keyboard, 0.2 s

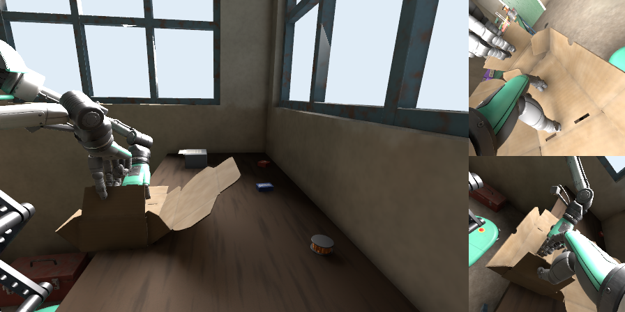R -308 229 526, 0 100 -3, -12 3 99, 39, tips 15 20 124, 23 74 125, 6 74 125, -10 40 66, -22 39 60. L -294 344 641, 12 99 1, -7 0 100, 85, tips 15 3 125, 21 -99 125, 6 -96 125, -10 -40 65, -21 -39 58. Base. Camera 360, 0 25 97, 100 -2 0

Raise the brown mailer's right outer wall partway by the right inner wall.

R> d1 r29 s9 z12 thumb 1 -10 -1 index 1 9 0 middle 0 9 0 L> x2
